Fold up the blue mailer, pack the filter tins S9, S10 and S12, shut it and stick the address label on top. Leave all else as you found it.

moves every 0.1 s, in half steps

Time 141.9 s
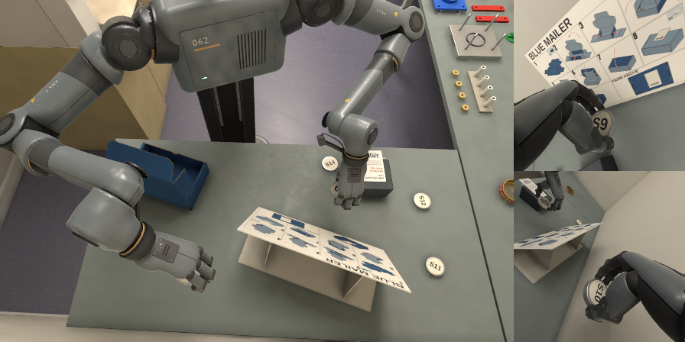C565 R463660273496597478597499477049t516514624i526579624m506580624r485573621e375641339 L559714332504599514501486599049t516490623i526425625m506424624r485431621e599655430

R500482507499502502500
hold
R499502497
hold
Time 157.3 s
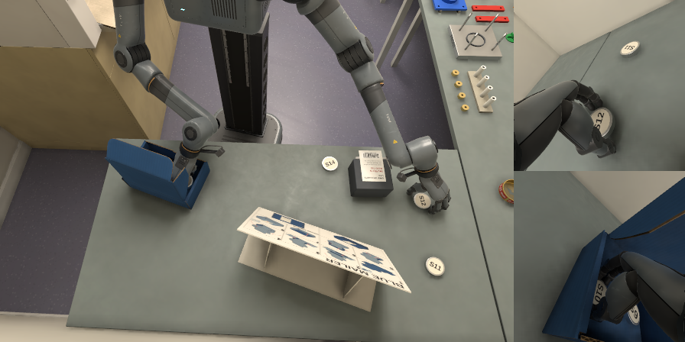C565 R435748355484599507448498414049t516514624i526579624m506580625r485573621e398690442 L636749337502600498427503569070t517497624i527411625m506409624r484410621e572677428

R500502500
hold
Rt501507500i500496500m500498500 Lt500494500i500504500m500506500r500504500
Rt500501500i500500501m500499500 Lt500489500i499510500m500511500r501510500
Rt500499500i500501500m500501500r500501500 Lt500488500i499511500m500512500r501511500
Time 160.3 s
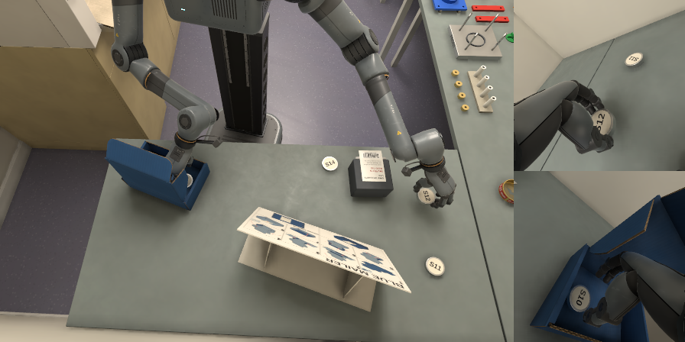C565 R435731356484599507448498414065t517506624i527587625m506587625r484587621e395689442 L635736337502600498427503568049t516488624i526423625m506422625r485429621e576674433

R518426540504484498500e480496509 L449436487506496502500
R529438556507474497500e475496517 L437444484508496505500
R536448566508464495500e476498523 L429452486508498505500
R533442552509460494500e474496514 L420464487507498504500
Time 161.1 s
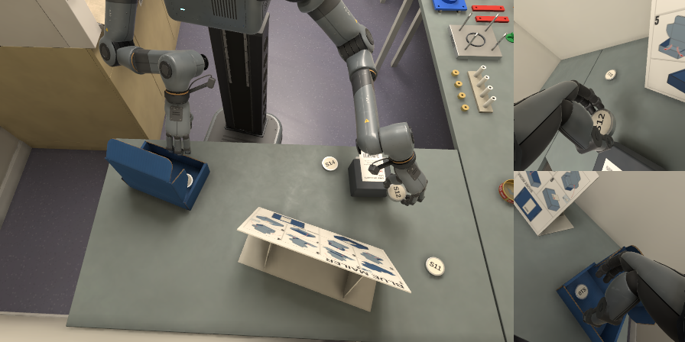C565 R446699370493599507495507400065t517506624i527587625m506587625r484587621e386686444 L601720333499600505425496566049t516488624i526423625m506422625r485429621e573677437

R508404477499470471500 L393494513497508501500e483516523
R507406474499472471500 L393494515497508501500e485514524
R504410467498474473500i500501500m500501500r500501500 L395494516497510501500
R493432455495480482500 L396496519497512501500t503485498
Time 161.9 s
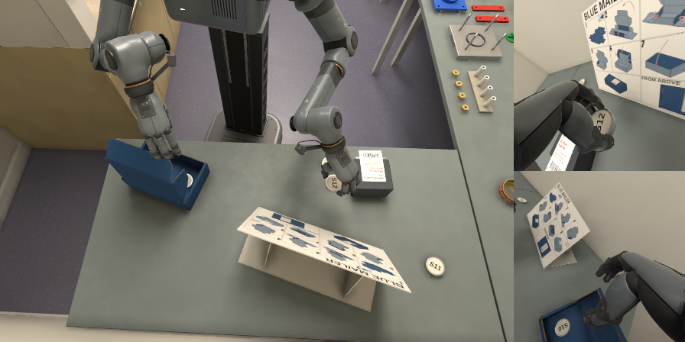C565 R442672352503600498527497404069t517504624i527589625m506589625r484590621e384678430 L554717341500600498436502577049t517488623i526423625m506422625r485429621e565684446

R452510437494510510500t500498500i500502500r500502500 L397498525497516501500e481512507
R450516437499518502500 L397498525496516502500t500486499e481510504
R449522439501526498500t500498500i500502500m500501500r500501500 L397498525494516501500e480512502
R449524442504534498500t500499500r500501500 L396500526496516500500e481512497
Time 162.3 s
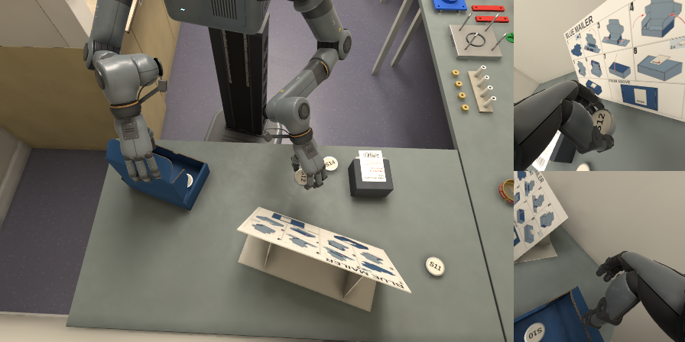C565 R431676338499600496514497401072t517502624i528591625m506591625r483591621e383675427 L531717346500600494446505584049t517488624i526423625m506422625r485429621e561687448

R455524448507538497500 L396500526497518501500
R473516468506524499500 L397500527497520501500
R492506490501508498500 L397500527498520499500
L396500529500520500500e472514480
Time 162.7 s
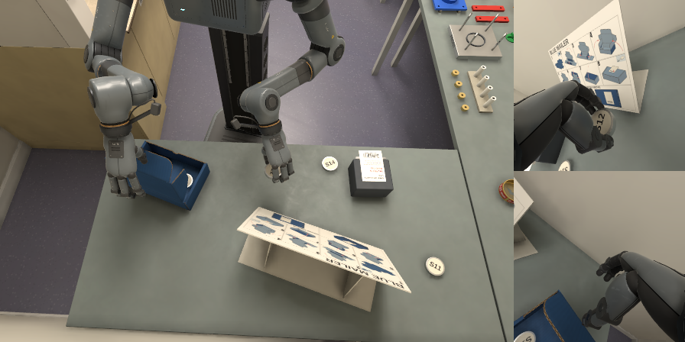C565 R424679330500600500496500400074t517502624i528592625m506592625r483592621e385674424 L508717351500600492458507591049t516488624i526423625m506422625r485429621e555690446

L398500530500520500500e473514476
L401504530503524499500e470514476
R500500500 L401508530506528502500e467514474
L400508531511532502500e468512472
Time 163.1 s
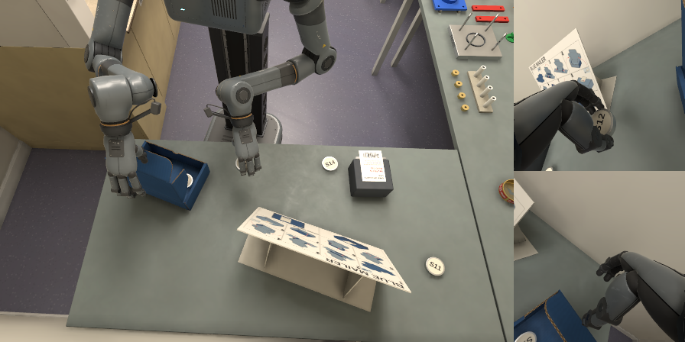C565 R424679331500600500496500400074t517502624i528592625m506592625r483592621e385674424 L486718358499600494475505597049t516488624i526423625m506422625r485429621e548693440

L400510531513534501500e464510470
L400514531513536501500e463508469
L400516531512538503500e461508468
L399514528511538502500
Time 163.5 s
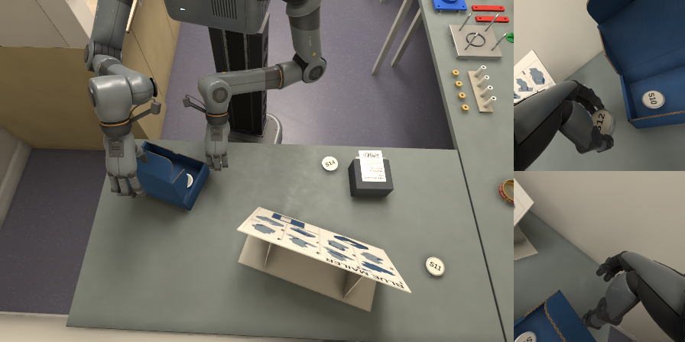C565 R424679331500600500496500400074t517502624i528592625m506592625r483592621e385674424 L463721365498600504503496600049t516488624i526423625m506422625r485429621e540695433

L402514523509536501500
L409512516504530500500
L420510506499524502500e461498464
L428510494496518502500e473490445
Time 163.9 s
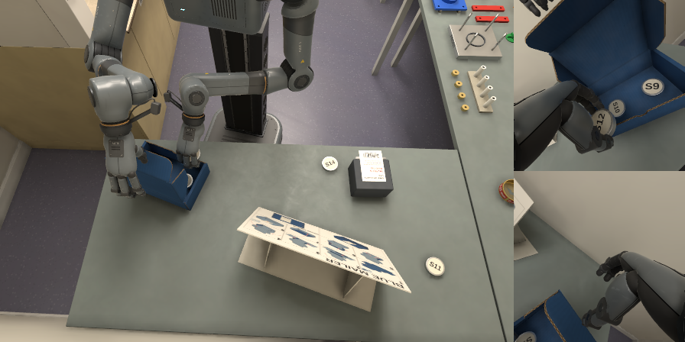C565 R424679331500600500496500400074t517502624i528592625m506592625r483592621e385674424 L443724369500600508526492596049t516488624i526423625m506422625r485429621e529696425

L434510484494514501500e474486441
L440508476492514502500e470484446
L439506473490514501500e473478438
L438506470488512500500e474470425
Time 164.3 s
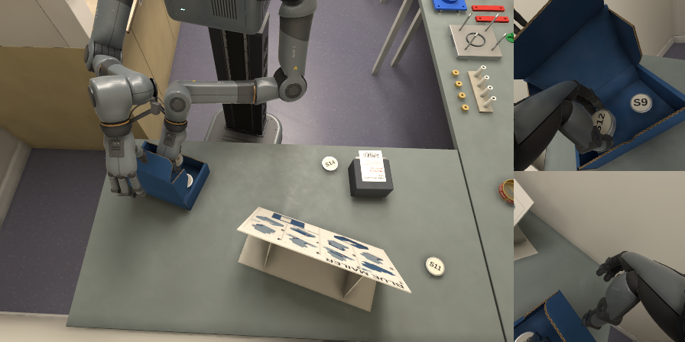C565 R424679331500600500496500400074t517502624i528592625m506592625r483592621e385674424 L428726364500600502536498593049t516488624i526423625m506422625r485429621e523692412

L445508470490510501500e473472438
L468504480493506503500
L490500494
hold
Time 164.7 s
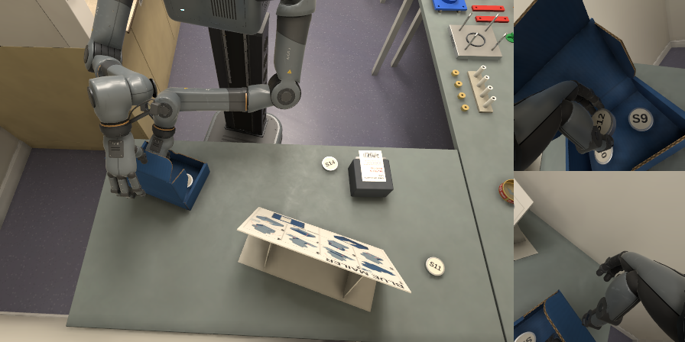C565 R424679331500600500496500400074t517502624i528592625m506592625r483592621e385674424 L420727360500600497541503591049t516488624i526423625m506422625r485429621e519688404

hold
hold
hold
hold
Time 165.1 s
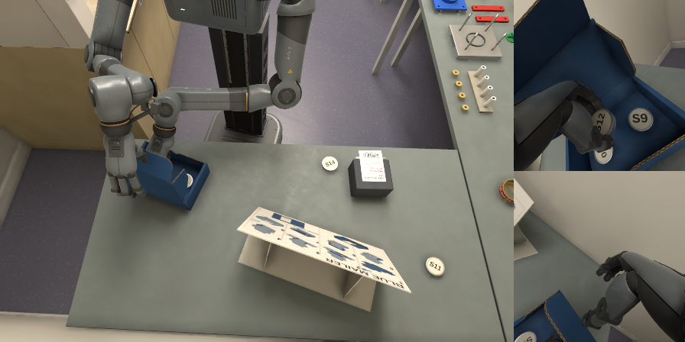C565 R424679331500600500496500400074t517502624i528592625m506592625r483592621e385674424 L421727360499600497541503591049t516488624i526423625m506422625r485429621e519688404

R498500499
hold
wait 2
L497536501
L496570502
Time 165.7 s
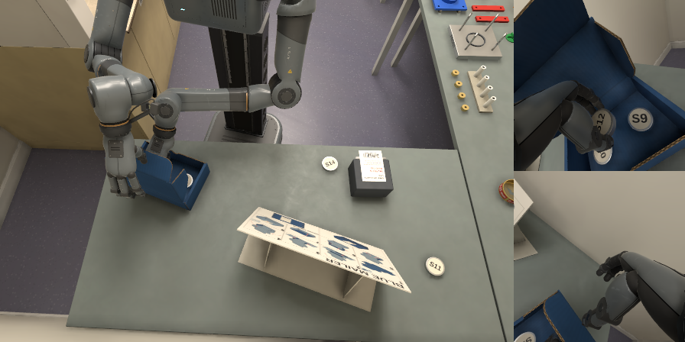C565 R424679330500600500496500400074t517502624i528592625m506592625r483592621e385674424 L420730360499600497541503591049t516488624i526423625m506422625r485429621e519688404

L499582502
L500578500502500501500
L500562500e495502504
L502542501500500500500t502489499i500506499m500504499e496500500
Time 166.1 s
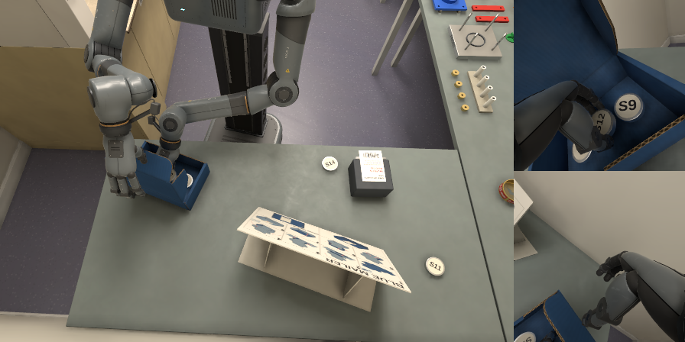C565 R424679330500600500496500400074t517502624i528592625m506592625r483592621e385674424 L420746360499600498541502591049t516488624i526423625m506422625r485429621e518690407

L502520501t501496500i500502500m500501500
Lt500501500i500499500m500499500r500499500
Lt500501500i500499500m500499500r500498500
L500504500t500502500i500498500m500498500r500497500
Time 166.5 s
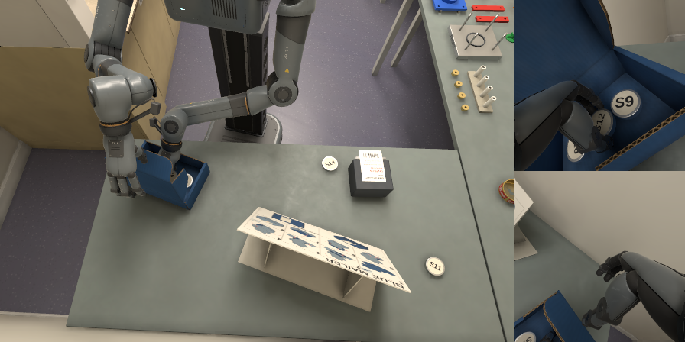C565 R424679331500600500496500400074t517502624i528592625m506592625r483592621e385674424 L420748360499600498541502591052t516489624i526422625m506420625r485428621e518689407

R500500500 Lt500503500i500498500m500498500r500497500
Lt500506500i501493500m500495500r499493500
Lt501507500i501492500m500494500r499487500
Lt501507500r499488500
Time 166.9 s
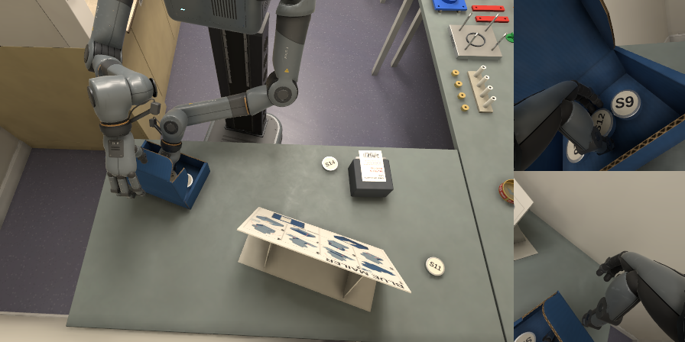C565 R424679331500600500496500400074t517502624i528592625m506592625r483592621e385674424 L420748360499600498541502591062t516493624i527414625m506415625r484418621e517689407

Lt501506500i500498500
hold
L502500501
L502498501
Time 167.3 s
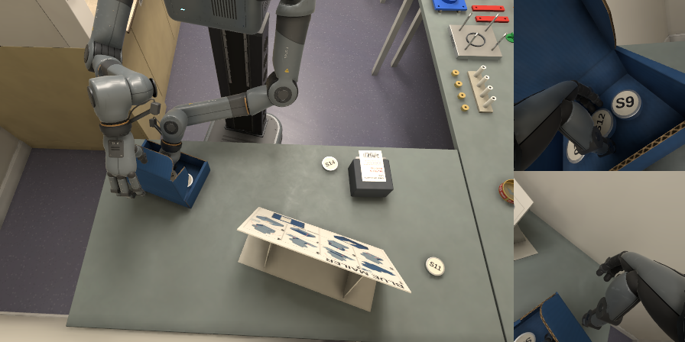C565 R424679331500600500496500400074t517502624i528592625m506592625r483592621e385674424 L420748360499600498541502591067t517497624i527413625m506413625r484413621e517689407

hold
Lt500498500
Lt500497500
Lt500496500
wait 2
L500470500
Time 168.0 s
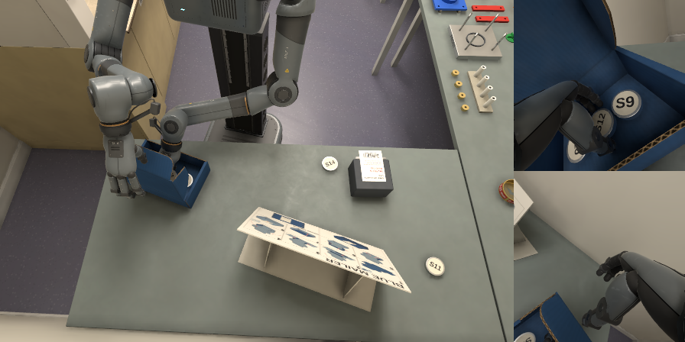C565 R424679331500600500496500400074t517502624i528592625m506592625r483592621e385674424 L420748360500600498541502591064t517494624i527413625m506413625r484413621e518690407

L501438503
L504422505
L512418510e514496490
L527426524508498498500
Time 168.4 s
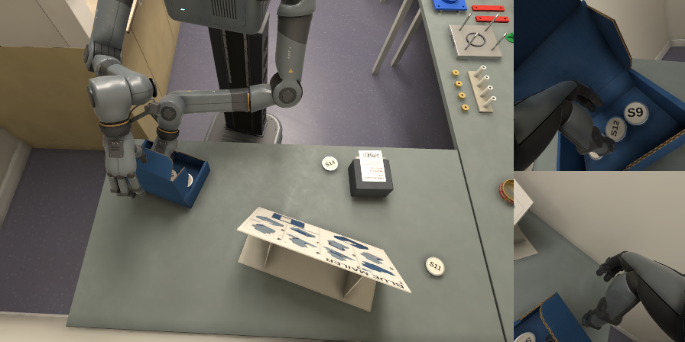C565 R424679331500600500496500400074t517502624i528592625m506592625r483592621e385674424 L422730362499600498541502591064t517493624i527413625m506413625r484413621e520689405

L543440537518498497500
L553458550532496499500
L563474557543494496500
L568484557549494498500
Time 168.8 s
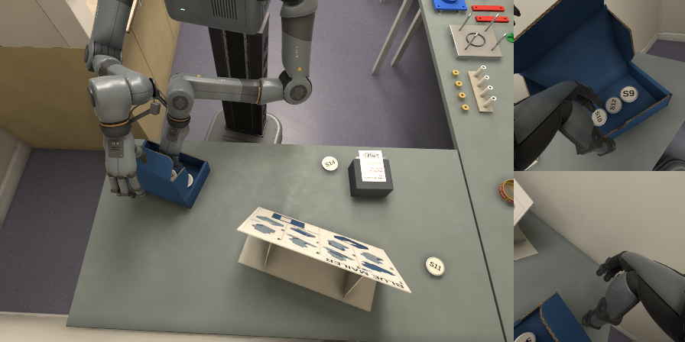C565 R424679331500600500497500400074t517502624i528592625m506592625r483592621e385674424 L434722374500597524538478590064t517493624i527413625m506413625r484413621e527691410

L569488548549492501500t500501500i500499500m500499500r500499500
L575494524544486509500
L579498495534480517500t499502500i500498500m500497500r500498500e558504546
L572500458521474523500i500498500m500498500
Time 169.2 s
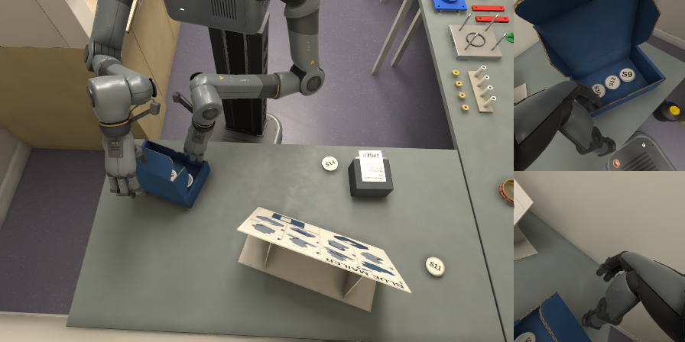C565 R424679331500600500496500400074t517502624i528592625m506592625r483592621e385674424 L450720378486586549531456585067t517495624i527412625m506411625r484412621e538693420

L558500428512474526500t500503500i500497500m500497500r500497500
L546502413505476527500
L534504408502476523500t500503500i500497500m500497500r500497500
L521504407502480520500
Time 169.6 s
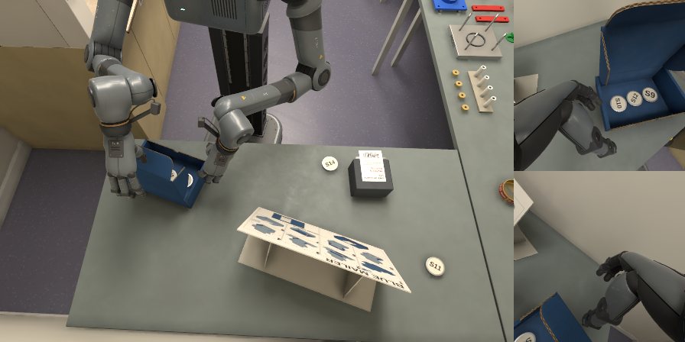C565 R424679331500600500496500400074t517502624i528592625m506592625r483592621e385674424 L459721358461579548523458588073t517498624i528409625m506408625r483409621e543692423

L510504409499484516500t500503500i500497500m500497500r500497500
L496508424499494509500t500503500i500497500m500497500r500497500
L483512442500504504500t500503500r500497500
L476522452500514507500t500504500i500496500m500496500r500496500
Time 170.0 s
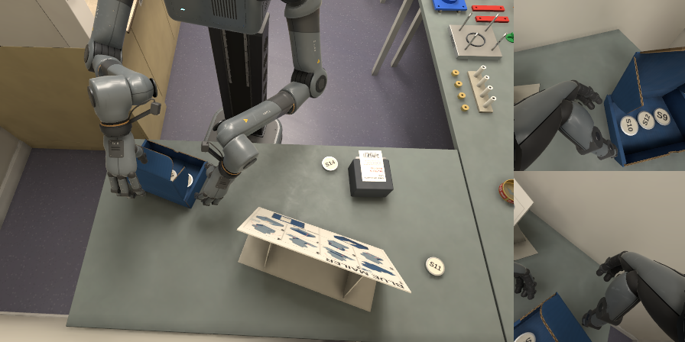C565 R424679331500600500496500400074t517502624i528592625m506592625r483592621e385674424 L457723343455575548525459588079t517501624i528406625m506405625r483405621e539691415

L470532457501524510500i500497500m500497500
L465538459501530510500t500505500i500496500m500495500r500496500
L463538465502530508500i500497500r500497500
L475524480501520506500
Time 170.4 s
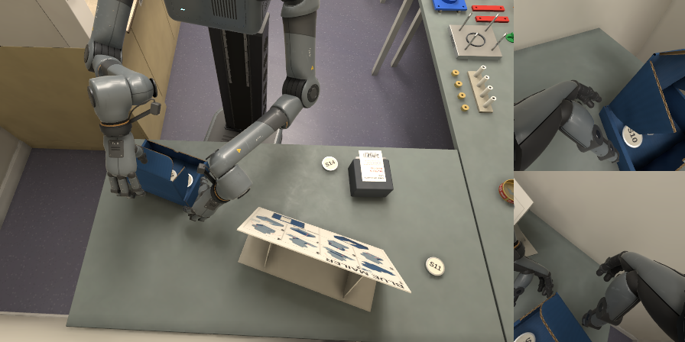C565 R424679330500600500496500400074t517502624i528592625m506592625r483592621e385674424 L450730335461571559546460579090t516507624i528400625m506400625r483401621e531687402

L492508495
hold
hold
hold
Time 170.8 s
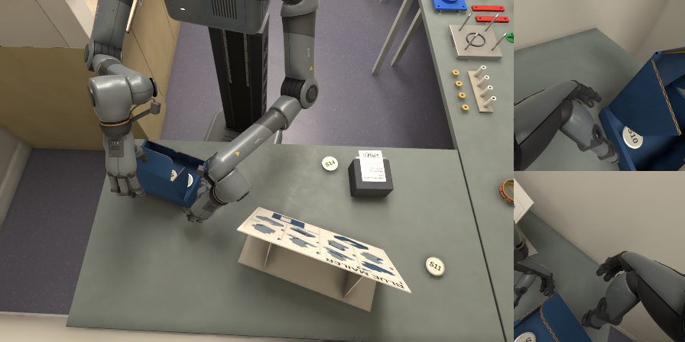C565 R424679331500600500496500400074t517502624i528592625m506592625r483592621e385674424 L449731335461571559547461579090t516507624i528400625m506400625r483400621e530686401

hold
R504510512 L477510514500502500500
R509518527 L458518528498504499500
R510520532 L470522533488500504500
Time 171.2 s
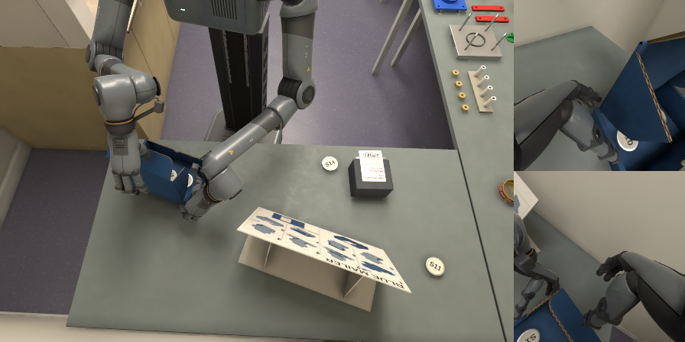C565 R425681334500600500497500400074t517502624i528592625m506592625r483592621e385676426 L444733338462572558549462579090t516507624i528400625m506400625r483400621e528687401

R510520532502500501500 L491522530479496508500
R515520536 L502514520484498506500
R519522541504500500500
R518528542507500500500
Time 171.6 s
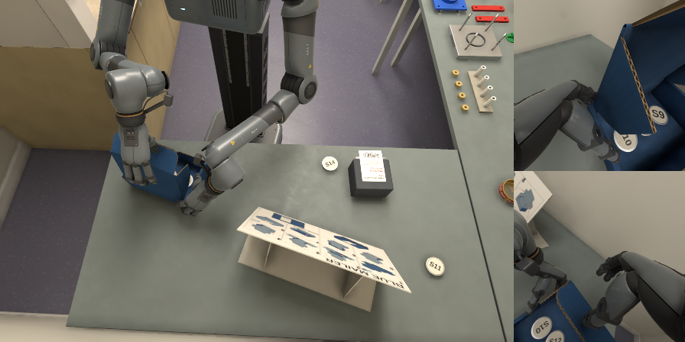C565 R429686343500600502497502400074t516502624i528592625m506592625r483592621e385679432 L444736341458575551549471582091t518507624i528400625m506400625r483400621e530690408

R517532541509500501500e498512522 Lt499499500
R517536541512500500500
R517538541513500499500t500499500r500499500
R518540540510500499500t500503500i500498500m500499499 Lt498498500
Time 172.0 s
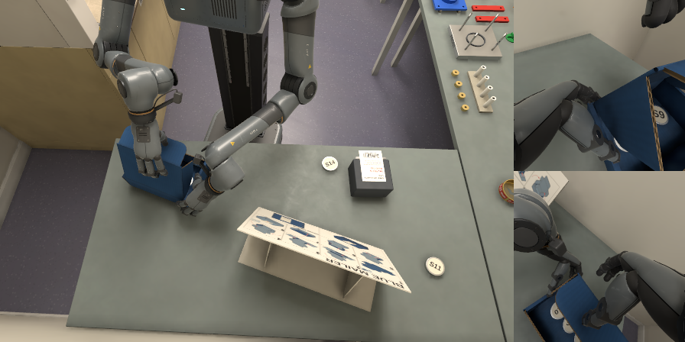C565 R432694352500599510496510401073t517502624i528592625m506592625r483592621e385682437 L444736341458575551549471582091t518507623i528400625m506400625r483400621e530690408

R515542536507500500500t500501500m500498500r500498500 L501502498501500498500
R513544532503500499500t500503500m500499500 L501498491513510494500
R512544529497500501500t501507500i500496500m500498500r500497500 L502492485524520489500
R509546527494500501500t501512500i500493500m500496499 L506490480514532490500
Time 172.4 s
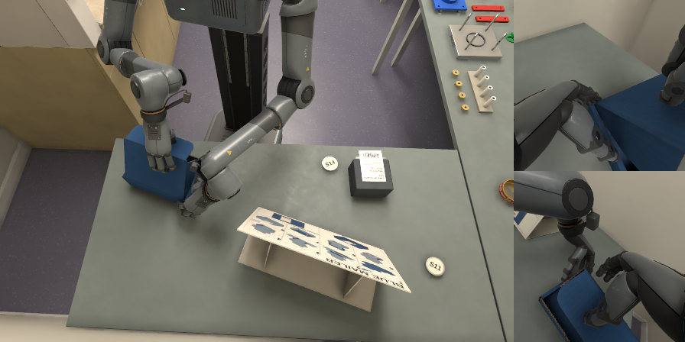C565 R435704359500599511496511401067t516506624i527588625m506589625r484589621e385686444 L444735340469571563555459573090t516506623i528400625m506400625r483400621e528686401

R507544523490500501500t501509500m500496500r500496500 L506492483498538496500
R505538522478500501500t501512500i500493500m500495500 L505496492494526498500t501501500
R503532521466500502500t500507500i500496500r501493500
R500530519460500500500t500505500m500497500r501493500
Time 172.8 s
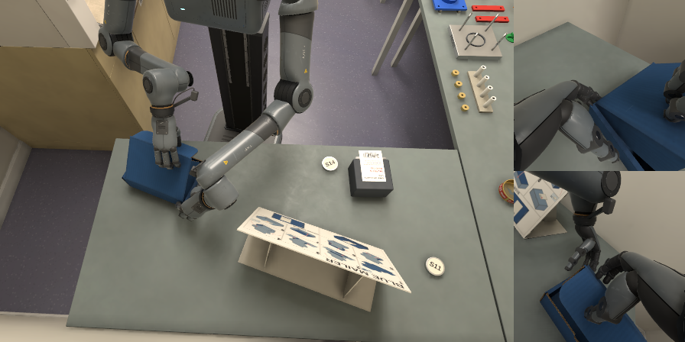C565 R436711363499600492496492400056t517511624i527583625m506584624r484583621e383688457 L446734338479573565565461565091t517507623i529399625m506400625r483400621e525682394

R497530512460500500500 L500500500
R496528507461500501500r500497500e489498569 Li500502500
R497526505463500503500e493496560 Li500503500
R498518503477500502500e498498537 Lm500501500
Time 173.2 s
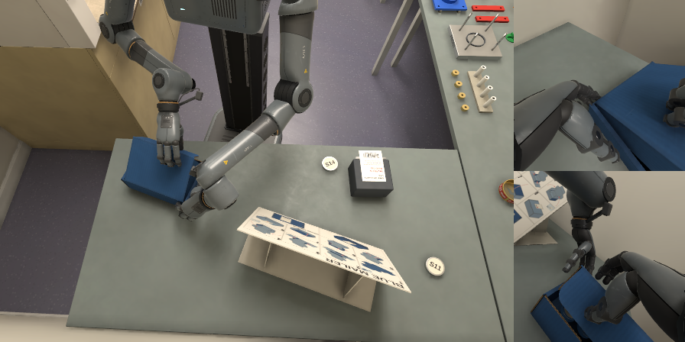C565 R436716365498594466496466406054t517511624i527581625m506583624r485579621e381688472 L446734338479573565565461565092t517507623i529398624m506399625r483400621e525682394

Li500504501
R498502496497500501500
Li499505501
hold
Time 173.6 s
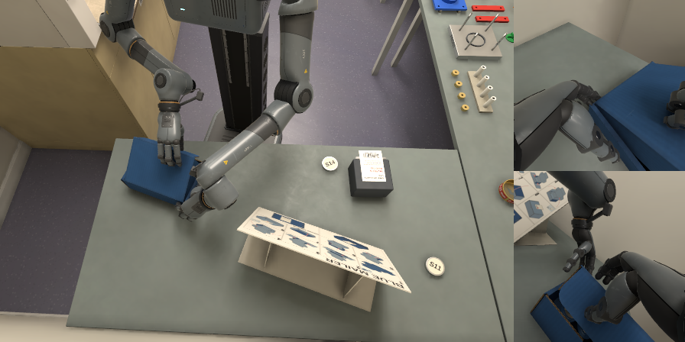C565 R436716365498594465496465406054t517511624i527581625m506583624r485579621e381688474 L446734338479573565565461565091t517507623i529399624m506400625r483400621e525682394

R496502495496500500500 Li499505501
R495512497486498500500 Lm500501500
R494526498476496501500 Li499505502
R497536501 Li499506502m500501500
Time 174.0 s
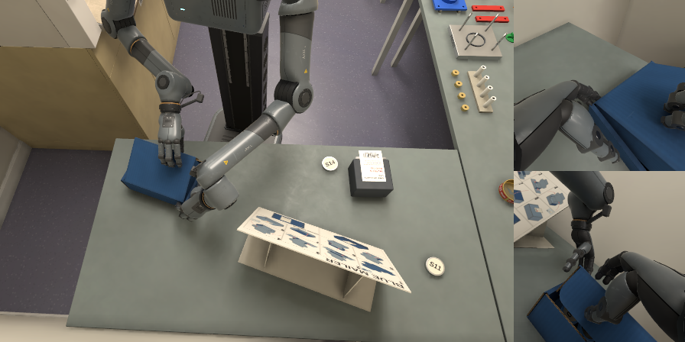C565 R436720365499589455498455411054t517511624i527581625m506583624r485579621e381688478 L446734338479573565565461565091t517507623i529399624m506400624r483400621e525682394

R499536502497498501500
R498528496514500500500
R499524494526502500500 L499500502502502501500
R501524498533500500500i500497500 Li499507501
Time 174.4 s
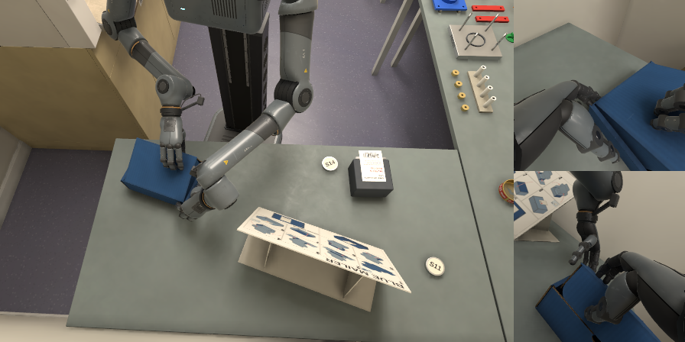C565 R436723365499594465497465406058t517511624i527586624m506585624r485579621e382688476 L446734338479573565565461565091t517507623i529399625m506400624r483400621e525682394

R501528506535500501500t500503500m500498500
R503536518528498501500m500497500
R504544531521498501500t500504500e494498501 L499502502i499507502
R505552536i499492501r500499500e497498512
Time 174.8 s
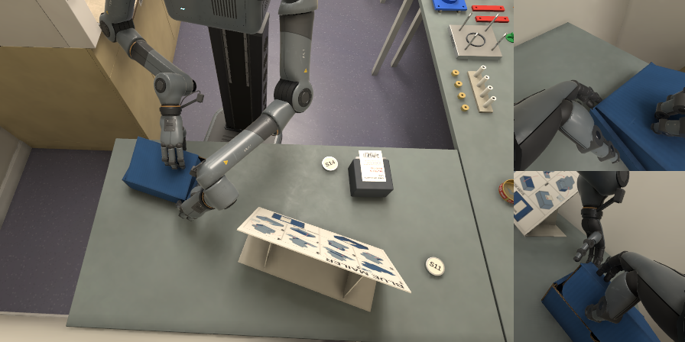C565 R437723368500597474498474403060t517514624i528591624m506591624r484582621e381688473 L446734339479573565565461565088t517507623i528405626m506401625r483400621e525682394

R505560536513500501500r500499500e503500518 L499500497i500501500m500499500
R503568528r500499500 L506492487500500500500i500496499
R502574520r500499500 L512482474500498500500i501495499
R500502496500500500500r500499500 L498506499500500500500
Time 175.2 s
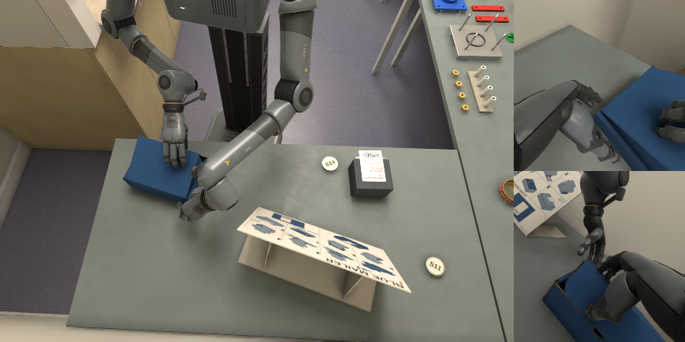C565 R438724371499595469497469405064t517515624i528596623m506595623r484587621e381688477 L447732336479573565565461565090t517507623i528401625m506400625r483400621e525681393

Rr500499500
Rm500493501r500499500 L495508504
Ri500495500m500497500
hold
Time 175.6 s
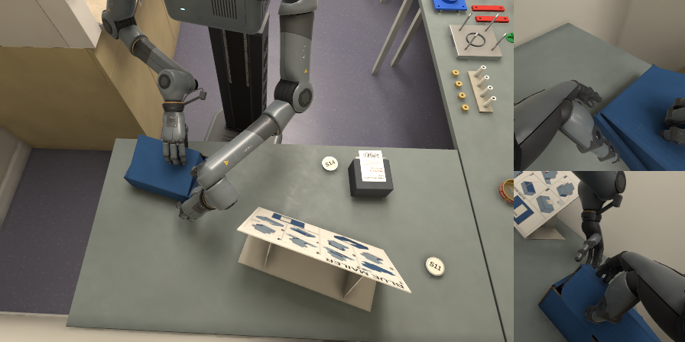C565 R438723370500595469497469405059t517511624i527588625m506586624r484585621e381688478 L446734338479573565565461565090t517507623i528401625m506400625r483400621e525682394

Rm500497500r500499500
R498508499
R498506499r500499500
R497504498
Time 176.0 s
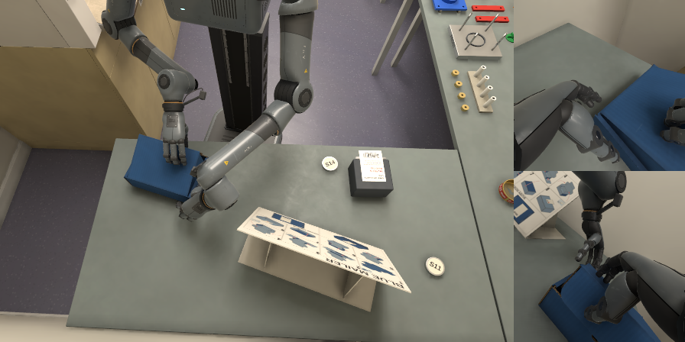C565 R438723370500595470497470405059t517511624i527587625m506586624r484584621e381688477 L446734338479573565565461565090t517507623i528401625m506400625r483400621e525682394

hold
Rr500499500
R498502499
hold
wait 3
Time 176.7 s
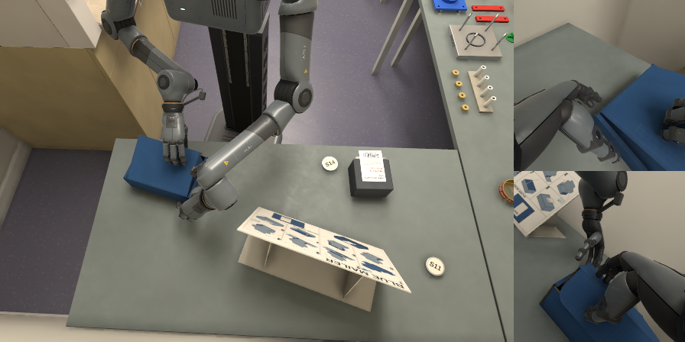C565 R438723370499596471497471404059t517511624i527587625m506585624r484583621e381688477 L446734338479573565565461565090t517507623i528401625m506400625r483400621e525682394

L501500503502496501500
L502500515504474500500
L505502527505454503500
L506510532492460509500
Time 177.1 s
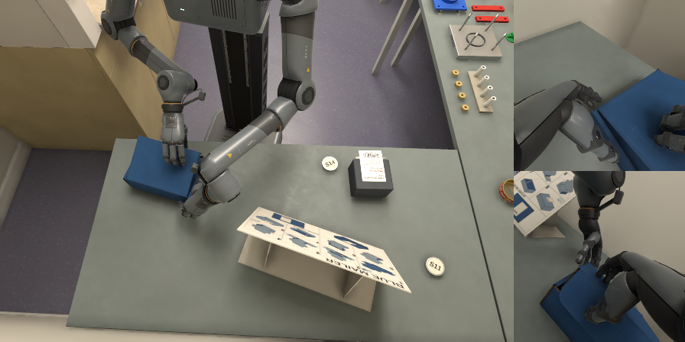C565 R437723370499596471497471404059t517511624i527586625m506585624r484583621e381688477 L446734341467571562553460575090t517507623i528401625m506400625r483400621e529686401

R502500501 L504514531479478510500
R500492500497498501500t499506499i500496500r500499500 L500510519484490506500
R500482500496498500500
R499478497493498500500t499507499i500496500m500498500 Lm500501500
